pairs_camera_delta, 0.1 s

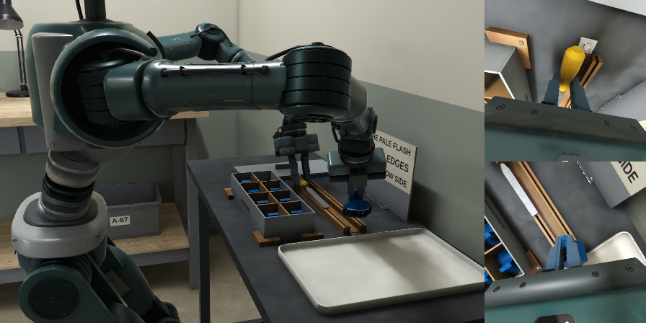R 244 75 997, 16 71 69, 99 -8 -14, 7. L 159 52 1235, 14 99 -5, 97 -12 23, 18. Base. Camera 451, 1 -95 -30

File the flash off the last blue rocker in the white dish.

R: position x=-21 y=-12 z=+36 rotation rx=+17.4 ry=-8.9 rz=-6.1 grip=-7 | L: position x=+0 y=+4 z=+2 rotation rx=+0.3 ry=+0.0 rz=+0.2 grip=-18 | base forward=+0 left=+0 turn_left=+0.0
